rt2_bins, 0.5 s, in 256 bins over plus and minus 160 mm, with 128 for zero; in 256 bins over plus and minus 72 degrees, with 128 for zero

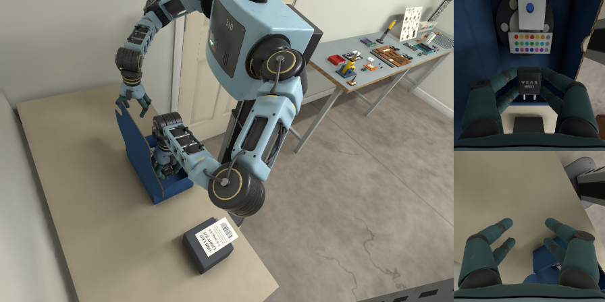R 349 -169 110, 0 0 -100, -89 46 0, 49, tips 19 -33 131, 19 32 131, -19 33 131, -19 -33 131. L 300 126 91, 0 0 -100, -98 -21 1, 31, tips 19 23 131, 19 -24 131, -19 -23 131, -19 24 131. Base. Camera 441 594 811, -40 -52 -75, -90 39 21

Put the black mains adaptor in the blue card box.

0 128 128 128 128 128 128 142 128 128 128 128 128 128 128 128 128 128 128 128 128 128 84 128 128 128 218 128 128 128 128 127 128 128 127 128 128 129 128 128 128 128
